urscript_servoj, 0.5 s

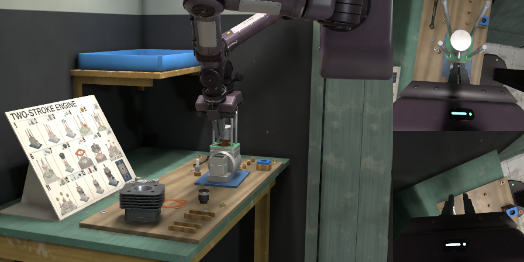R joints 100 40 -134 76 -69 6 -127, 515 -400 134, -9 -28 -96, -95 31 0, 22. L joints 97 23 -120 103 -35 4 -98, 439 -45 164, 2 -45 -89, -100 -5 0, 4. Torso joints 809. Base. Camera -92 1596 475, 34 -92 -17, -94 -35 0
servoj([1.7489, 0.6966, -2.3383, 1.3259, -1.2088, 0.1054, -2.2094]) # right
rq_move(204) # right
servoj([1.6884, 0.3981, -2.0936, 1.7973, -0.6166, 0.0651, -1.7026]) # left
rq_move(246) # left
set_torso([0.809])
set_base([0.000, 0.000, 0.0000])

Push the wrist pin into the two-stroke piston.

servoj([1.6757, 0.3489, -2.0763, 1.7625, -0.6245, 0.0633, -1.6814]) # left
rq_move(239) # left
set_base([0.000, 0.000, -0.0002])
